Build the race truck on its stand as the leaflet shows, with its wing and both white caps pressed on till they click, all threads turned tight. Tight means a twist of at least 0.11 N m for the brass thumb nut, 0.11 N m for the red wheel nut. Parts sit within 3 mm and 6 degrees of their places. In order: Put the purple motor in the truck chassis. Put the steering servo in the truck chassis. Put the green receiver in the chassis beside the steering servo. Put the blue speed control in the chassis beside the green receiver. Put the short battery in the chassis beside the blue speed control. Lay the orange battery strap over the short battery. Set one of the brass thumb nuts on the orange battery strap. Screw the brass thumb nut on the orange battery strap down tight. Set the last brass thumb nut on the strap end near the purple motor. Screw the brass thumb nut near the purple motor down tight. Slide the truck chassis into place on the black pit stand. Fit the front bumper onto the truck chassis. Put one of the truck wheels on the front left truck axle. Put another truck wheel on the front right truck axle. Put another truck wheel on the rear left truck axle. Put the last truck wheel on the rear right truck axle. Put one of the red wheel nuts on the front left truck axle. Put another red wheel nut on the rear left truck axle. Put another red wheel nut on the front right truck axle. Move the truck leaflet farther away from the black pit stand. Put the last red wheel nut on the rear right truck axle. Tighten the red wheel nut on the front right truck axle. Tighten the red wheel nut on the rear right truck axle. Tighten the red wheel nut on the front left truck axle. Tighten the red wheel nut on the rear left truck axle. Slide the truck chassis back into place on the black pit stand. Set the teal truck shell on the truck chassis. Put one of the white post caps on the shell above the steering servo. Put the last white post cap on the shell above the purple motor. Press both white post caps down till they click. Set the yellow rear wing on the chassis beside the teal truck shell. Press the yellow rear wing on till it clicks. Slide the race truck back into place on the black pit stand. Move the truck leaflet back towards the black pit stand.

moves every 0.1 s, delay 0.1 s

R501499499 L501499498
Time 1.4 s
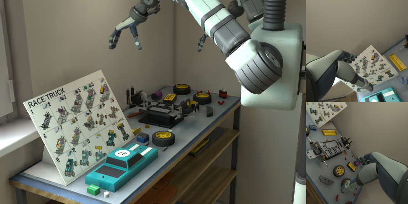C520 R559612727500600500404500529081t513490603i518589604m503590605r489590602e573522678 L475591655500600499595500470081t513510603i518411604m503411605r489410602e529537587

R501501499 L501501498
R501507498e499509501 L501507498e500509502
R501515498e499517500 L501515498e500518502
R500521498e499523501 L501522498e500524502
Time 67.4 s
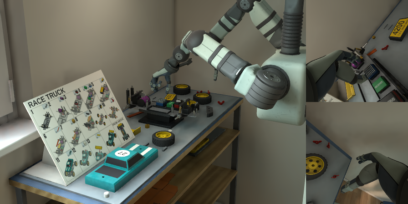C520 R576652759502600499565500576081t512490603i520589604m505588605r491534555e592557697 L507655719499600498587500451041t512487604i520434605m505434605r491467555e540586644

R494500500500495500500t500503501i500497501m500495500 L500490490
R486501501500490500500t500507501i500493501m500491500 L499479481500501500500
R479502501500485500500t500510501i500490501m500489500e496504505 L498468472e486479472
R476503501500482500500t500506500m500495500e497504507 L498464466500501500500
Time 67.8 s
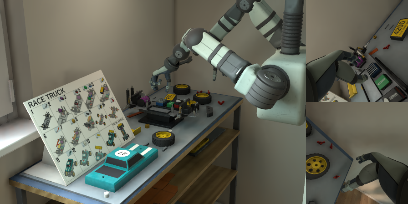C520 R573653760502600499558500581076t512495604i520583606m505582605r491534555e591557697 L507650714499600498587500450041t512487604i520434605m505434605r491467555e537580637

R475503502500481501500t500504500m500496500 L497464461500502500500
R476503502500480501500t500501500i500501500m500499500 L498467458500503499500
R479501502500480500500t500507501i500498500m500495500r500500499 L498473455500503499500
R481501502500481500500t500502500i500500499m500499500r500500501 L497479452500503499500
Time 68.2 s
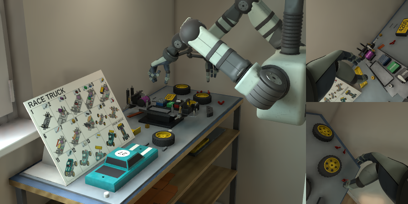C520 R562654761502600499533500594066t513500604i520579606m505577605r491534555e590559698 L506635698499600499585500447041t512487604i520434605m505434605r491467555e532570619

R482501502500481501500i500501500 L496486450500503500500
R483501502500481501500t500508500i500497500m500496500r500500499 L496491449500503500500
R485501502500480501500t500500499i500498500m501500500r501500500 L496495448500503500500e497494447
R486501502500480501500t500499500 L497497447500504499500e499499446
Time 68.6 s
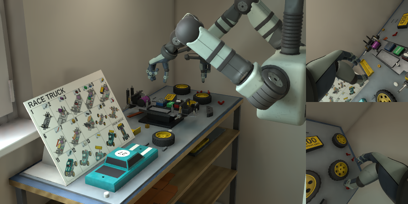C520 R554655762502600499506501600057t513506605i520577606m505574605r491534555e590559699 L504630677499600499583501444041t512487604i520434605m505434605r491467555e529566596

R486501502500481501500t500496500m500502500r500500501 L497499448500504499500e498506445
R486501502501481500500 L497502448500504499500e498513446
R486502502500480500500 L496505448500504500500e501517447
R486502502500480500500 L496507448499503500500e503522448
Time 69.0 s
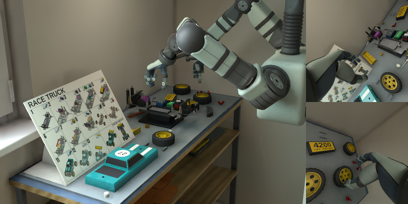C520 R548656763501600500477500597061t512502605i520576605m505576605r492534556e591559702 L502630656500600500579500439041t512487604i520434605m505434605r491467555e529571573

R487501502500481501500 L497509450499502500500
R488501502500481501500 L498511452500502500500
R488502502500481501500 L498510458500502500500
R488502502500480500500 L498508467
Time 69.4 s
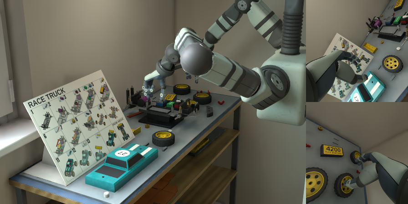C520 R542657764501600500451500587061t512502605i520576605m505576605r492534556e592559706 L501635635499600500577500436041t512487604i520434605m505434605r491467555e533582553

R488502503500480500500 L499505482
R488503504499480501500
R487504503499481501500 L502499501
R486504503500481500500
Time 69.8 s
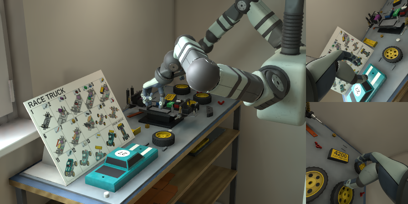C520 R536658764500600500428500570061t512502605i520576605m505576605r492534556e593562713 L500637628500600499577500436041t512487604i520434605m505434605r491467555e534585549

R483505502500481500500
R480507503500480501500
R475512504500480501500
R471515505500481500500
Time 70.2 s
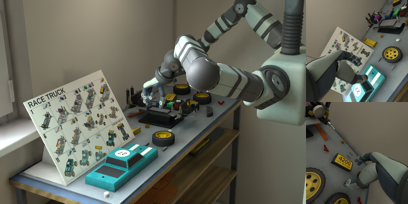C520 R528660765500600500412500547061t512502605i520576605m505576605r492534556e591568721 L500636628500600499577500436041t512487604i520434605m505434605r491467555e534585549

R471516504500484500500
R476513504499487501500
R487507502500493501500
hold
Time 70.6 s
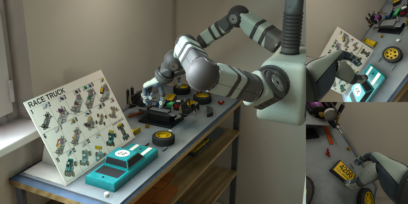C520 R517667767500600499404500527061t512502605i520576605m505576605r492534556e587579726 L500637628500600499577500436041t512487604i520434605m505434605r491467555e534585549

hold
R501499499
hold
hold
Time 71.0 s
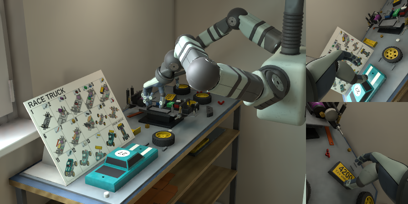C520 R516667767500600500404500527061t512502605i520576605m505576605r492534556e587579726 L500636628499600499577500436041t512487604i520434605m505434605r491467555e534585549

R501499500 L501500501
L501499501
L501499501
R501499499
